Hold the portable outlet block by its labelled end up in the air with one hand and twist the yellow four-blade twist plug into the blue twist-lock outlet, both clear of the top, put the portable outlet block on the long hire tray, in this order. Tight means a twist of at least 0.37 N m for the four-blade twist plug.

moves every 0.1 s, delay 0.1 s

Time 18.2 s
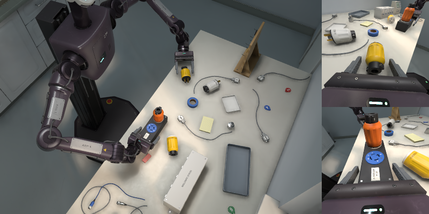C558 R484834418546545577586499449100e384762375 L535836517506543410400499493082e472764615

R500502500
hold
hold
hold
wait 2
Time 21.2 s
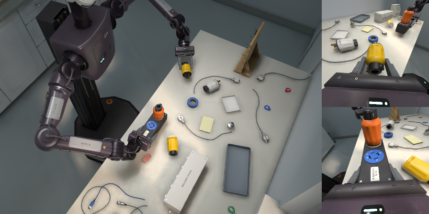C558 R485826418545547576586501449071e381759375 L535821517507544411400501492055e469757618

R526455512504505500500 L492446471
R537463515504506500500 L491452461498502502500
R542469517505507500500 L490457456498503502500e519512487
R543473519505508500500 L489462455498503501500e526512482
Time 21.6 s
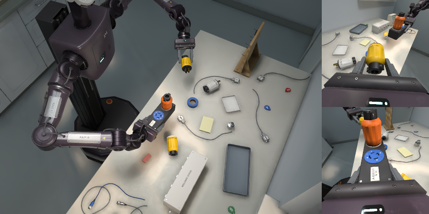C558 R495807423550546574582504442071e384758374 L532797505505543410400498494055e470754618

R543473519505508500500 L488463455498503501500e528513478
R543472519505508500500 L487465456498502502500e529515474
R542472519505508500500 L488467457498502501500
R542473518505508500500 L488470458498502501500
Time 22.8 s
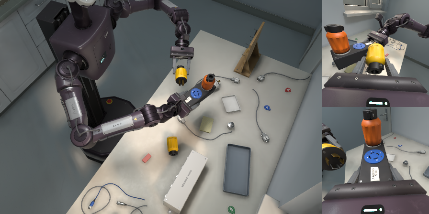C558 R537784440565542564564516425071e417765380 L522769464495539408400493502055e494764593

R499497500502500498500
L499498501
L499498501
hold
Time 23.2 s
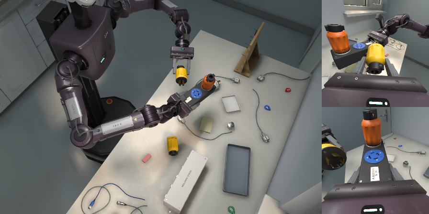C558 R537784440565541564564517425071e417765380 L522769464495539408400493502055e494763593

hold
R500497499495501496500 L499496503501499500500
R501496498489501495500 L500493506502498501500
R501494498485501494500 L501493507502497501500
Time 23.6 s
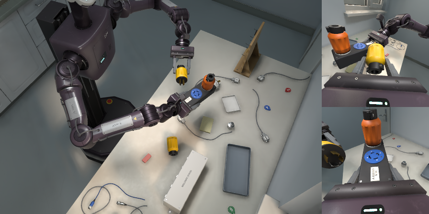C558 R537785439567543561563510423071e417765380 L523768464496540409400493501055e494763593

R502493497482501493500 L502495508502497501500
R502494497480501492500 L503497508503496501500
R502493497480501492500 L505499508504496501500
R502493496480501492500 L507500507504496501500
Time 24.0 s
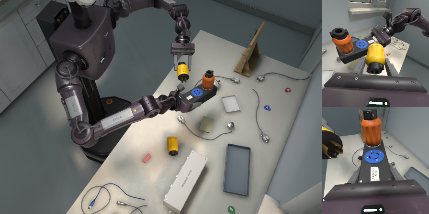C558 R539783438572553545562482423071e419760379 L525767468500544410401491496055e494761595

R503492495480501492500 L508502506504495501500
R502493496480501493500 L509503505504495501500
R502492496480501493500e510488504 L511505503505495501500
R502491496480501492500 L513505500505494502500
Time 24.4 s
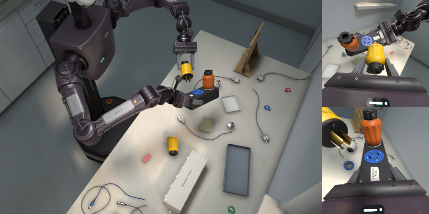C558 R540781435577558525557452433071e423756380 L529768470505550414401490488055e495759594

R502491495480501492500 L513505496504494502500
R501491496480501492500 L512505493504496501500
R502491497480501492500 L512504490503497500500
R502491496480501493500 L510503488
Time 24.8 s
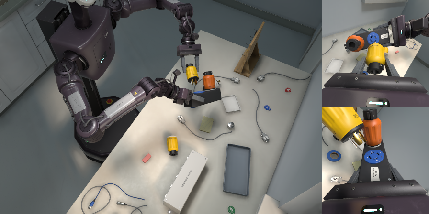C558 R542779433583555504550428453071e426751381 L536771468510556418403488480055e498758589

R502490496480501493500 L508501487500499500500
R501490497480501493500 L507499487
R501490497481501493500 L505498488
R500491498483501493500 L503498492
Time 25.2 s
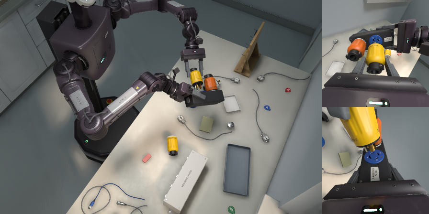C558 R544776431588546486543412478071e430749383 L540772462511557418403488479055e501758582

R500492498487501494500 L501498496
R499495500493500497500 L500499498
L499499498
hold
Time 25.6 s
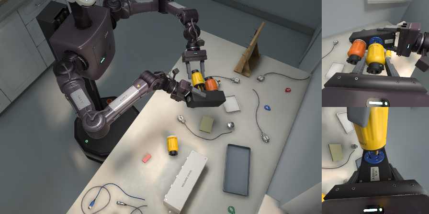C558 R545775430589539478538408494071e432747384 L541772460511557418403488478055e503758580

hold
hold
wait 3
R498496502500500498500
L498498500
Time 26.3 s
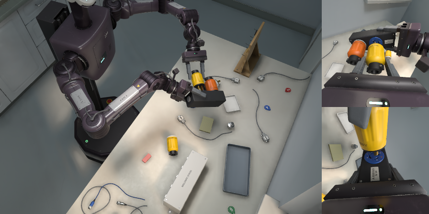C558 R545775430589539478538408493071e432747384 L541772459511557418403488479055e503758579

hold
hold
hold
L499500499
L500501497501501500500
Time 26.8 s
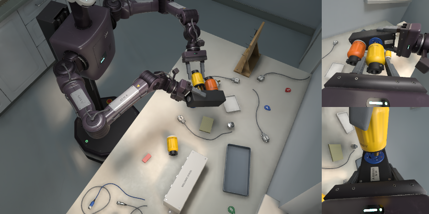C558 R545774431590539478538408494071e432747384 L541772459511556418403488479055e503758579

L500501496
L500500495
L499499496499500501500
R497496501501500498500 L499499497
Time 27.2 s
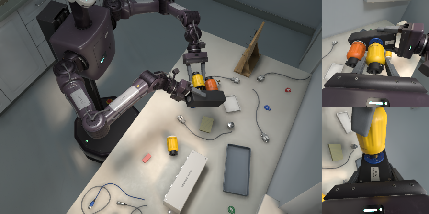C558 R545774430590539478538408494071e432747384 L542773457510557419403488479055e504758577

L499499497500500499500
L499499497501501496500
L499499496500500499500
L499499496499499503500
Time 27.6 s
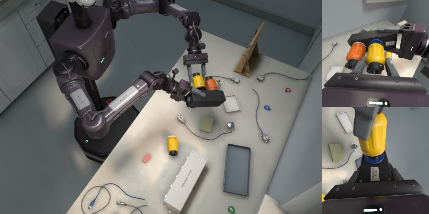C558 R544774430590538478538408493071e432747384 L542773455511557419403490480055e504758576

L499499496500500502500
L499499496500500499500
hold
hold
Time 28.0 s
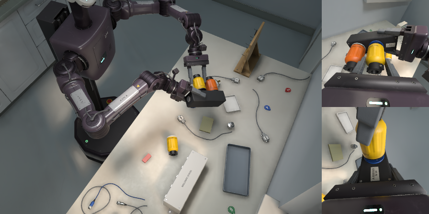C558 R544774430590538478538408493071e432747384 L543773453510557419403488479055e505758574

hold
hold
L500500495499501499500
L501501491499501500500
L501502489498501503500
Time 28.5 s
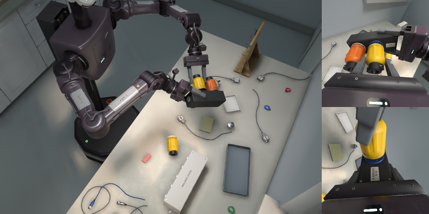C558 R544774430589538477538408493071e432747384 L543773453510557418403488480055e505758573

L501501488498500505500
R497495510 L500501488499501501500
L500500488499501496500
L499501488500501493500
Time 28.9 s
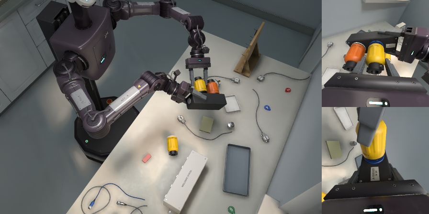C558 R545775427589539474538408493071e432747384 L544774450507556418403485482055e505758570

L499501489500502492500
L499501490499501498500
L498500491498500504500
L498500491497499507500
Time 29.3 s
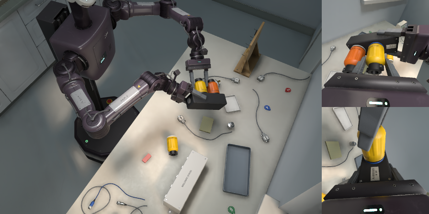C558 R545775428589538474538408493071e432747384 L545775448509556418402492483056e506757569

L498499492497499507500
L498499492498500502500
L498499493499500497500
L497500493500500494500
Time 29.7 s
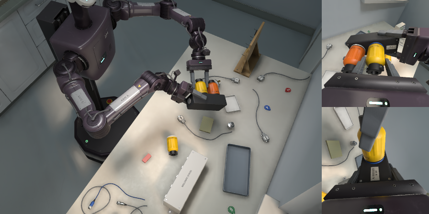C558 R545775427588539474539408494071e433747385 L545775448506556417402486483056e506758568

L497500494500501493500
L496499498500500497500
L495498503499498503500
L496498502
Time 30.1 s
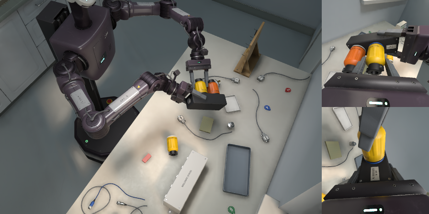C558 R545775428589538475537407493071e432747384 L545774448509556418402491483055e506757569

hold
L497499497
hold
L497499497499500500500
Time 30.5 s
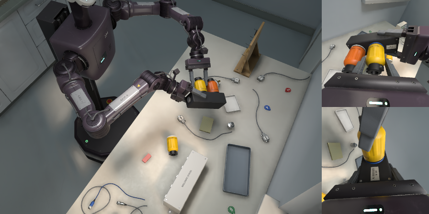C558 R545774429589539476538408494071e432747384 L544774449509556418402489482055e506758570

L498499499501500495500
L498499500502501489500
L498499499503502485500
L499499498503502484500
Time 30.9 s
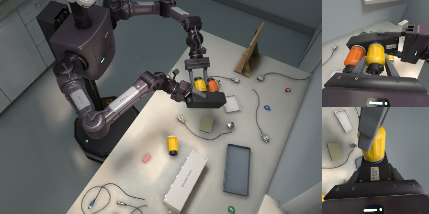C558 R545774429590538477537407493071e432747384 L544774450513557419402496482055e505757571

L499500498503502483500
L499500498503503483500
L499499499503503483500
L499499499503502483500
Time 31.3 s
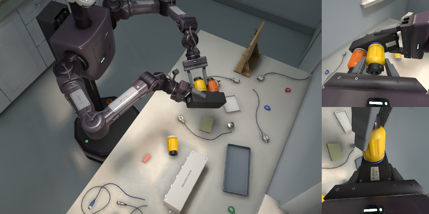C558 R545774429590537477537407493071e432747384 L544774450523556420403519485055e505756573

L499500498503502483500
L499499498503503483500
L499499499503503483500
L499499499503502483500
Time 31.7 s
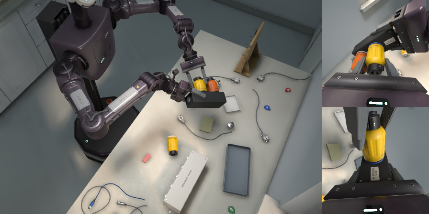C558 R545774429590537477536407493071e431747384 L545774450532553422409540489056e505756575

L499498499503502483500
L499498498502502485500
L499498499501502490500
L498500499
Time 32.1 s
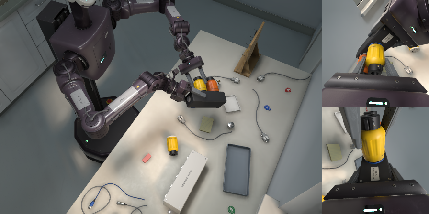C558 R545774430590536477536407493071e431747384 L545774450541548423419559494054e504756576

hold
hold
L497499500501500500500
L497499502500500503500
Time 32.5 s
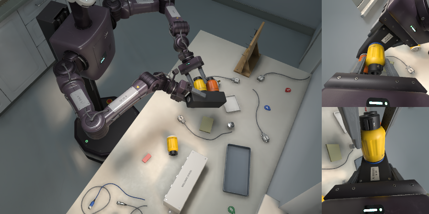C558 R545774430590536477536407493071e431747384 L545774450542547422421561494053e504756577

L497498505500500503490
L497498507
L497498506
hold
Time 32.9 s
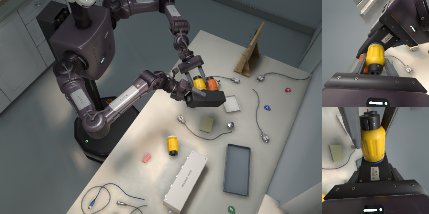C558 R544774431590539479538408493071e432747384 L545774451541549423419558494053e504756578

hold
hold
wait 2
L499498503500501500510
L499498503500501500507
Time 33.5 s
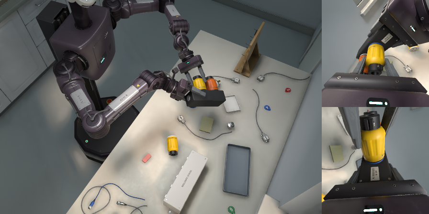C558 R544774431590539479538408493071e432747384 L545774451541549423419558494053e503756578

hold
L498499503
hold
hold
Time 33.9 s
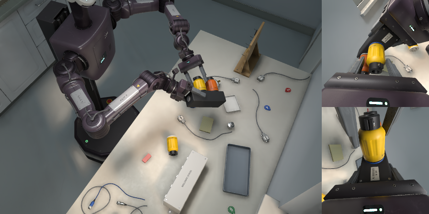C558 R544775431590539478538408494071e432747384 L545773452540548422419558494060e503756579

hold
hold
L498498505
L497497512
L494496523
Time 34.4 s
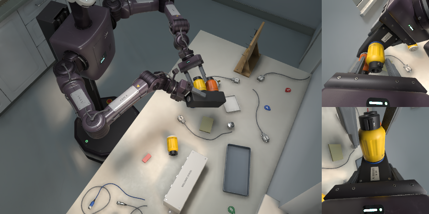C558 R544774430590538478538408494071e432747384 L544773453540549422419558494060e503756579

L492494536
L495494549500499502500
L500496558499498507500
R499495507504500497500 L504498563498498510500
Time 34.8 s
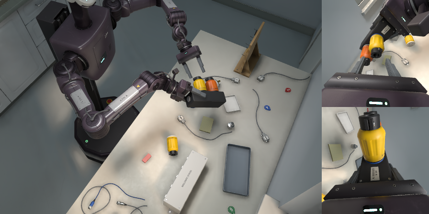C558 R544774430590538478538408494071e432747384 L543772468540549423418557494060e497755593

R500493515509500495500 L507498565498498512500
R501491524514501494500 L509499565498498512500
R501489530519501493500 L509499564498498512500
R502487531522501492500 L507499557498498511500
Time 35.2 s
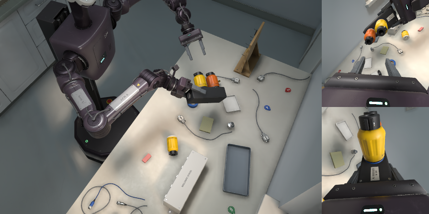C558 R545773436591537482534408482071e434749386 L546771496534553422410542489060e481751611

R501488526522502492500 L505498546498498509500
R500488520523504493500 L503499529499499506500
R500489514523505494500 L501499512
R500489508523506494500
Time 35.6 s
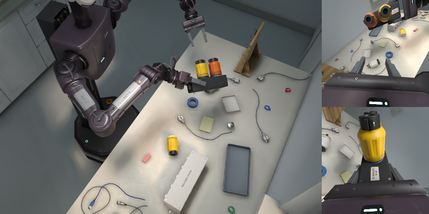C558 R547769448594533489524416452071e438754388 L549771516529555422406529486060e471748618

R499491503523506495500 L498499499
R498492499522507495500
R497494496521508496500
R497496492522509497500
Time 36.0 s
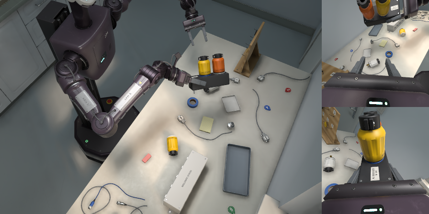C558 R547766450595531490513436424071e438760390 L549771517529555422405529486060e471748618

R497498487522509497500
R496501483521510497500
R495504480520511498500
R493507479519511499500
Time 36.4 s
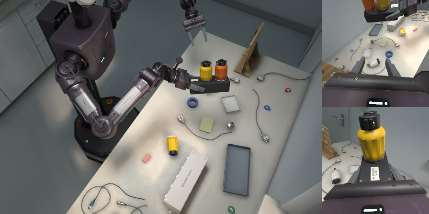C558 R547767444594533487499465406071e436767390 L549771517529555422405529486060e471748618

R493509477519511499500
R493508479517511499500
R494506482513509499500
R495503489508505499500
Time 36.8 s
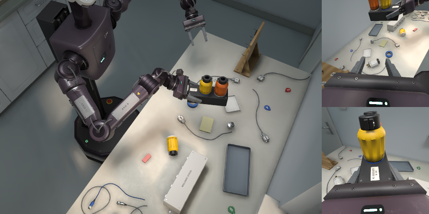C558 R545773435590539481482493402071e433775391 L549771517529555422405529486060e471748618

hold
R497496500501500498500
R497495501500500498500
hold
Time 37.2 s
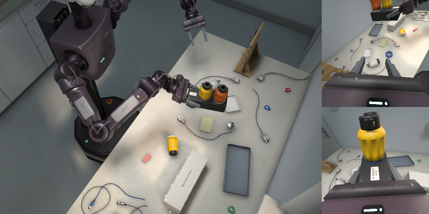C558 R544775432589541480478501403071e431778392 L549771517529555422405529486060e471748618

hold
R498495500499500498500
hold
L498499499
R497496500
L498499499
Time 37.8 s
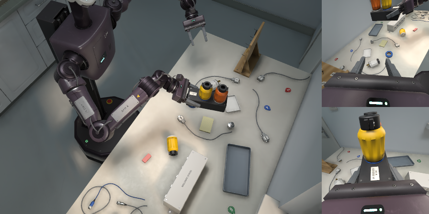C558 R544775432589541479477500403071e432778392 L549771517529555422405529486060e471748618

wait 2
R491498486499505498500
R484500470499510498500
R478502458500513498500
R474503452500515498500
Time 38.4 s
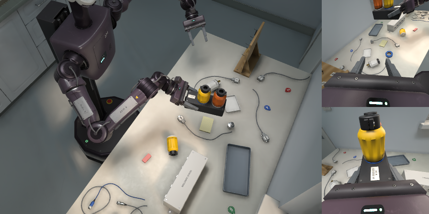C558 R542776425587541473470499405071e429778390 L549771517529555422405529486060e471748618

R473504449500517498500
R473504449499517498500 L498499500
R472504449499517499500
R472504448499517499500
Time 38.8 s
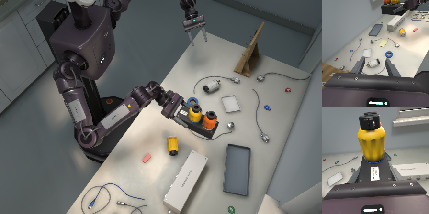C558 R531779403578541452448501415071e419780386 L549771516529555422405529486060e471748618

R472504449499517499500
R471503449499517499500
R471503450499516499500
R472503452498516499500
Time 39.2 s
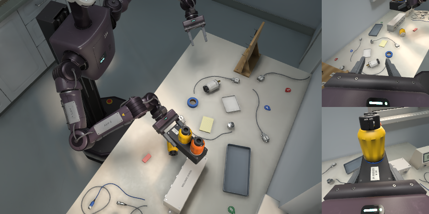C558 R519783380563541434427501431071e410782384 L549771516529555422405529486060e471748618

R476502459498514499500
R481501470499511499500
R488497484498506499500
R495496497498502499500
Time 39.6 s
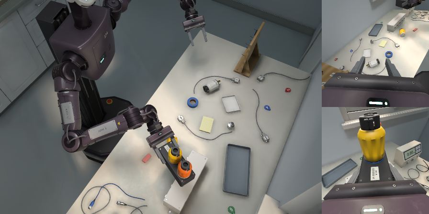C558 R510786361547542423415501448070e404781382 L549771516529555422405529486060e471748618

hold
hold
hold
R498495502497500499500
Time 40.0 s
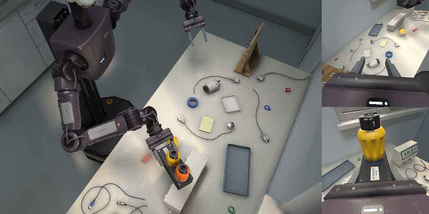C558 R509786360546542422414501450071e403781382 L549771516529555422405529486060e471748618

B502501501
B506506502
B512514503
R500496504498500500500 B519521504
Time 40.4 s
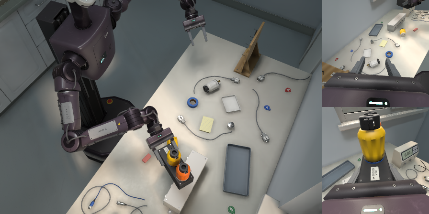C558 R510786360546541421414500449071e405780382 L550771517529555422406530486060e472748619

B525528506
B530534508
B534540509
B538544510
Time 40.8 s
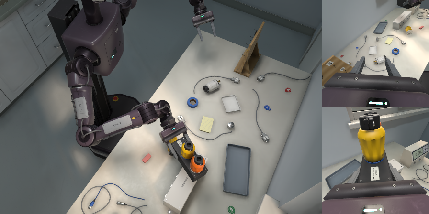C558 R527786370547541422415500448071e421781390 L564771527531555423406529484060e484748627

B541547510
R499495503 B543548511
B544550511
B544551511
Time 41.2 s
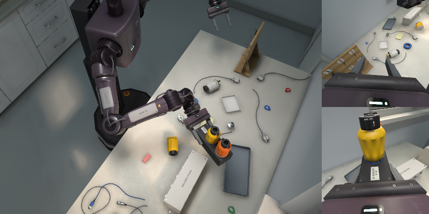C558 R555786387550541424416500445071e449780404 L587771545533555423406529481060e504748643

B544550511
B542548511
B539545510
B536541509
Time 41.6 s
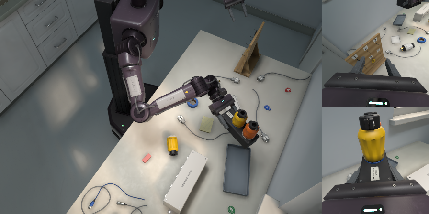C558 R585786407552541425418499442071e478781419 L612771566535555425407529478060e525748661

B531536508
B526530507
B521524506
B516517504
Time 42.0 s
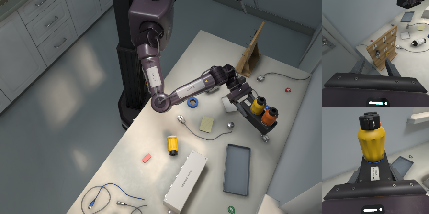C558 R607786422554541426420499440071e499781432 L630771582537555425408529475060e540748674

B509510502
hold
hold
hold
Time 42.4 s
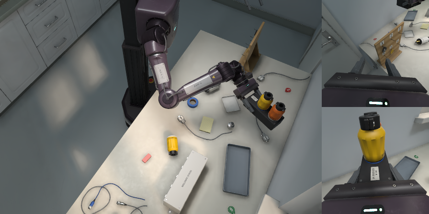C558 R614786427555541427420499440071e506781436 L635771587538555426408529475060e545748678

hold
hold
hold
hold
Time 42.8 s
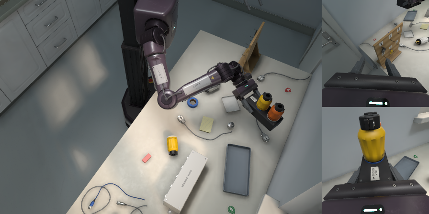C558 R613786426555541427420499440071e506780436 L635771586538555426408529475060e545748678

hold
hold
hold
R492500491498504499500
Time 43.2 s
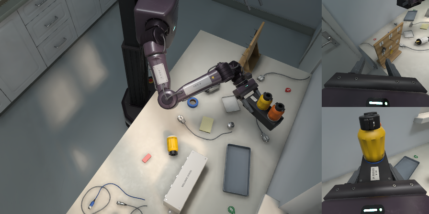C558 R613786427555541427420500440071e506781436 L635771586538555426408529475060e545748678

R486504479498508499500
R479506468499512498500
R475507461499515498500
R473509458498516499500
